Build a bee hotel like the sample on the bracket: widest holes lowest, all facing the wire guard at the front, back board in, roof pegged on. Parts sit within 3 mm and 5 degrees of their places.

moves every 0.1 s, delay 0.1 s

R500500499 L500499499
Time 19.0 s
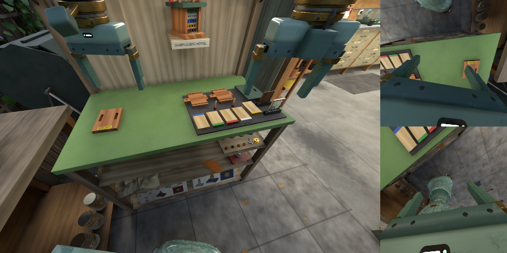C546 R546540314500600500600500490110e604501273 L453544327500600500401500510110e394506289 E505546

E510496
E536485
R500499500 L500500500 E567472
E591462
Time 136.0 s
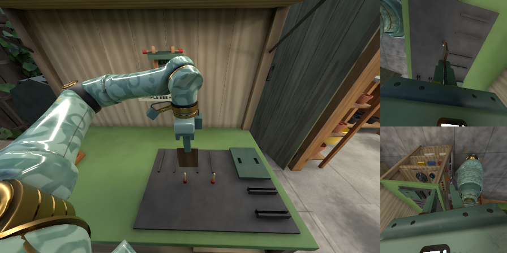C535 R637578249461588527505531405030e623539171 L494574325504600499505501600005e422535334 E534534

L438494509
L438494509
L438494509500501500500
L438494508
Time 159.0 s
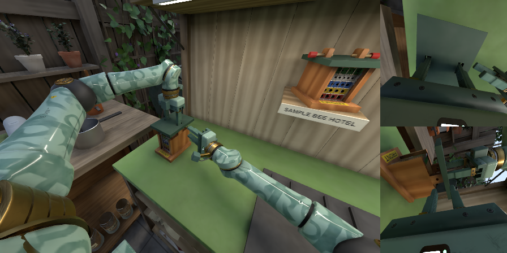C535 R497582362439500579500400500030e574578259 L480582375499600500579501439060e421533334 E534534

R493499505500499501500 L499502499
R490498507 L499503500
R488498509 L500502500499499500500
R488498509 L500501499
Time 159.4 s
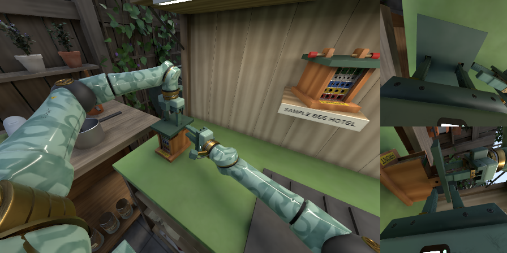C535 R494582364438500579501400500030e570578260 L479583375499600500579501439060e421533333 E534534

R488499509500500501500 L500500499500500500500
R490498508
R491498506
R495499503500500500500
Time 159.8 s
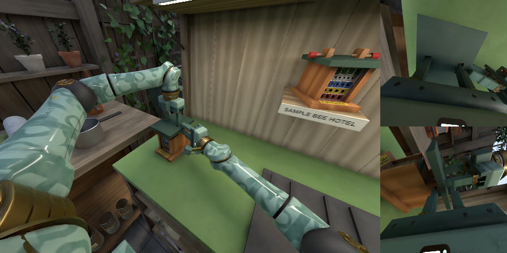C535 R489581368438499578502400500030e561578262 L480584375499600499579500439060e421533334 E534534

hold
hold
hold
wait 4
R500499499500500500469
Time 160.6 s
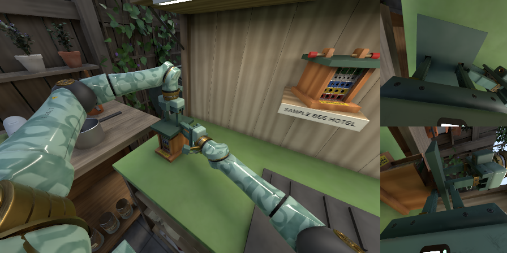C535 R488581369438499578502400500030e559578263 L479583375499600499579500439060e421533334 E534534

hold
R500499499
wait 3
L500499499500500500510
L500499499500500500504
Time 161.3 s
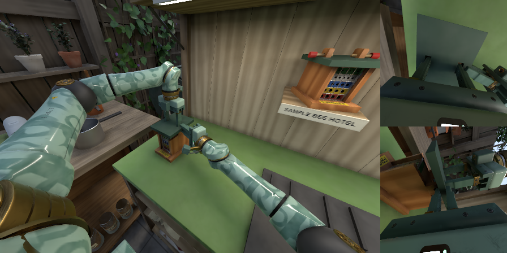C535 R488581369438499578502400501013e559578263 L480583375499600499579500439060e421533334 E534534

L500496499
L500492499
L500488499
L500484499
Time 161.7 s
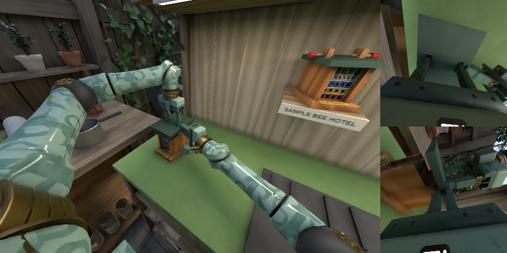C535 R489581369438500578501400501013e560578263 L480582375499600499579500439064e421533334 E534534

R500500499 L500483499
R500502499 L500485500
R500505499 L500490500
R500506499
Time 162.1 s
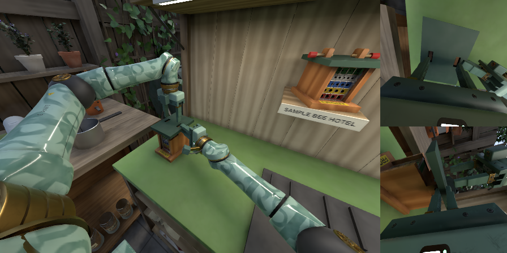C535 R489582369438500578501400501013e559579263 L480576375499600499579500439064e422530333 E534534

R500507499
R499508499
R499507499
R499507499
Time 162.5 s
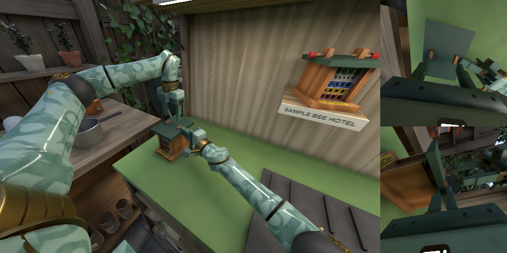C535 R489585369438500578502400501013e557581261 L480575375499600499579500439064e422529333 E534534

R500507499
R500506499
R500504499
hold
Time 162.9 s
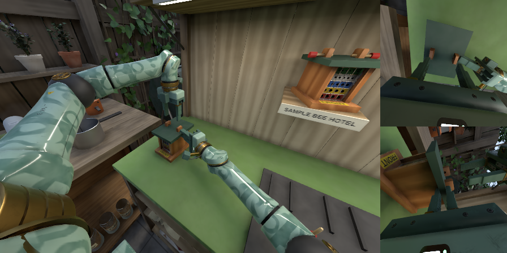C535 R489589369438499578502400501013e555584260 L480575375499600499579500439064e422529333 E534534

hold
R500499499500499500517 L499499499500500500463
hold
L500499499
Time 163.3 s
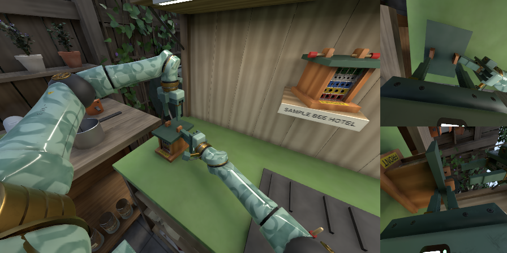C535 R488589369438499578502400500030e554584260 L479575375499600499579500439047e422529333 E534534

hold
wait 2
R501500499
R505500495
R509499491
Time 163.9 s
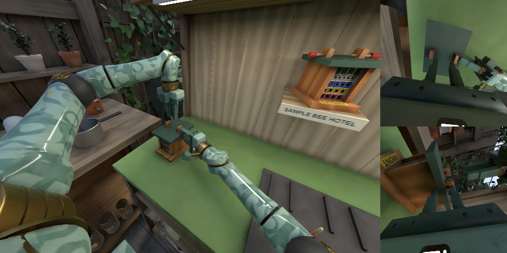C535 R489589369437499578502400500030e555584260 L480575375499600499579500439027e422529333 E534534

R515498486
R520499482500500499500
R523499479501500495500
R526497477503499491500 L501500499
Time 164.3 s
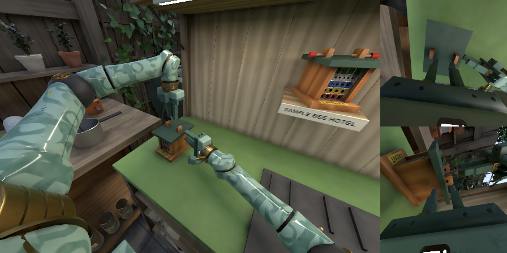C535 R495589363438500578501400500030e566585257 L480575375499600499579500439027e422529333 E534534

R533496473505498485500 L505501495500502499500
R540495468506497480500 L512502489499505497500
R545495463506495476500 L523504479497509495500
R547495461507494474500 L534506470496513492500
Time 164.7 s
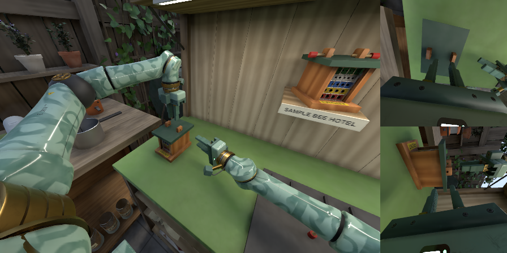C535 R508588352437508577480402494030e589573253 L482575373501600498577498436027e422530333 E534534

R549494461507493474500 L542509463495516490500
R548494461507492475500 L546510459495518489500
R548494460507491475500 L549510457496519488500
R548494460507490475500 L550510456496520486500
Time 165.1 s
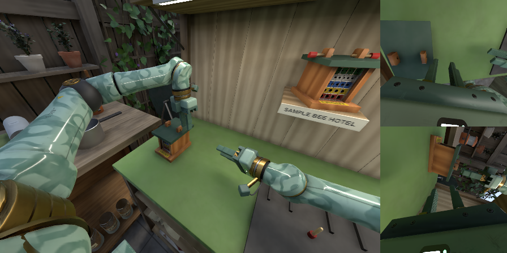C535 R529586335436524573447417481030e609552242 L498579358512599490560485422027e426534335 E534534

R547494460507489475500 L550510455497519486500
R547495460507488475500 L549510456497518486500
R548495460507487475500e520491449 L549510456498518485500
R549495460506486476500e517498446 L549509457499518484500
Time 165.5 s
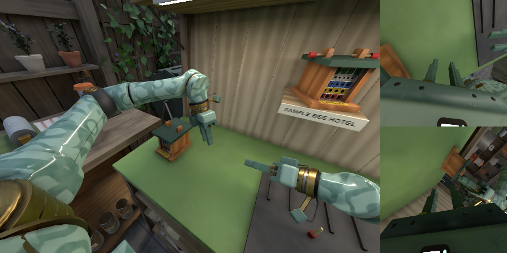C535 R549584318438539568426444464030e620539223 L519584340526595480532472409027e434541338 E534534

R549495460506485477500 L549509456500518484500
R548495459506484477500 L549509457501518483500
R548496459506484477500 L549510456501517483500
R549495460505483478500 L549509457502516483500
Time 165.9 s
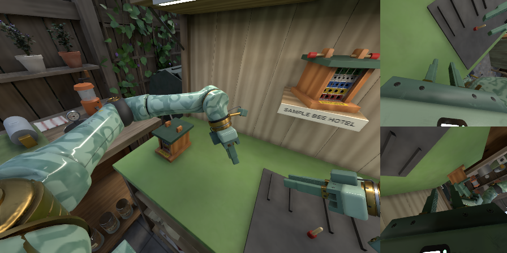C535 R570583302441554560421475444030e626539201 L539588322540587471500468405027e446549339 E534534

R549495460505482479500 L549509457502516482500
R549495459505481479500 L549509457503515481500
R549495459504480480500e496494470 L549509457504514481500
R549494459504480481500 L548508457505514481500
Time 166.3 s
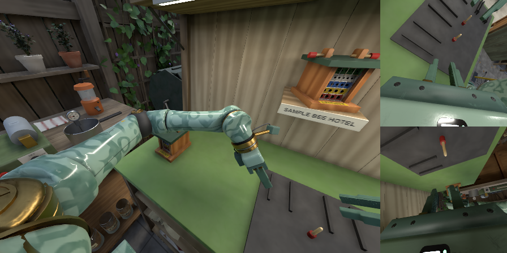C535 R591581284446567551434503425030e625538184 L560592303553576462471474408027e461559337 E534534

R550494459504479481500 L547508458505513482500
R550495459503478482500 L544509461505511483500
R550495460502477483500 L535507469504509485500
R549495460502477484500 L525505478503506488500
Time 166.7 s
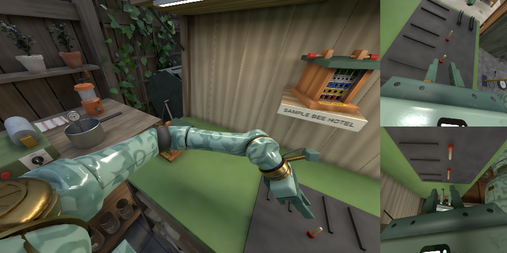C535 R612579267451577540462523410030e623538174 L580596286563564456449490414027e476568330 E534534

R544494463502479485500 L514507488502503493500
R538495467501482487500 L506509494
R528496477500486491500
R518497486499491495500 L500502500
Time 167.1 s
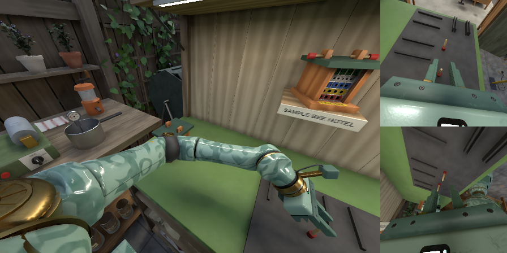C535 R630577252458586530496531405030e622538170 L587599279566558453443499418027e481573326 E534534

R508498493499496497500
hold
hold
hold
